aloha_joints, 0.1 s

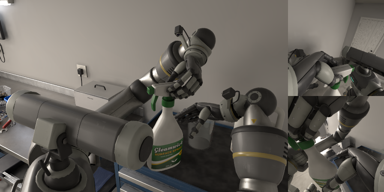R joints 100 1 -44 73 -56 100 -164, 475 112 288, -79 0 -61, 0 100 0, 81, tips 13 -10 103, 18 89 104, 3 90 105, -11 90 102, -24 88 86. L joints 118 38 -54 86 -19 98 -162, 423 102 413, -81 -10 -57, -8 99 -6, 18, tips 13 -22 104, 19 -54 105, 3 -52 105, -11 -51 102, -23 -49 92. Torso joints 204. Camera 238 -396 643, 21 88 -43, 97 -24 -3
[2.061, 0.655, -0.940, 1.502, -0.335, 1.711, -2.827, 0.22, 0.013, -0.022, 0.104, 0.019, -0.054, 0.105, 0.003, -0.052, 0.105, -0.011, -0.051, 0.102, -0.023, -0.049, 0.092, 1.747, 0.017, -0.760, 1.269, -0.979, 1.745, -2.861, 1.00, 0.013, -0.010, 0.103, 0.018, 0.089, 0.104, 0.003, 0.090, 0.105, -0.011, 0.090, 0.102, -0.024, 0.088, 0.086, 0.204]

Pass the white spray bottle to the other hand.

[2.041, 0.676, -0.915, 1.514, -0.322, 1.698, -2.848, 0.04, 0.020, -0.059, 0.086, 0.017, -0.033, 0.097, 0.004, -0.043, 0.101, -0.010, -0.048, 0.101, -0.022, -0.048, 0.091, 1.681, 0.028, -0.777, 1.398, -0.987, 1.701, -2.824, 1.00, 0.013, -0.010, 0.103, 0.018, 0.089, 0.104, 0.003, 0.090, 0.105, -0.011, 0.090, 0.102, -0.024, 0.088, 0.086, 0.204]
